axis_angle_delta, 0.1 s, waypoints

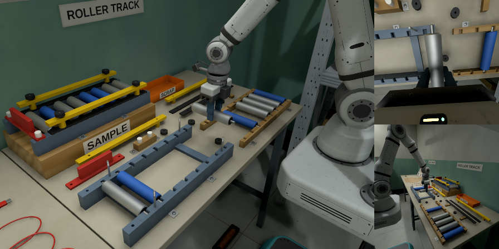R 438 139 137, 1 -1 -100, 4 -100 1, 33. Base. Camera -51 850 622, 55 -65 -52, -75 -66 2

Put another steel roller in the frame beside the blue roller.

position: -0.2 6.8 0.0; rotation: 0.99 -0.07 -0.13 0.4; gripper: 2.4
base: 0.0 0.0 0.0
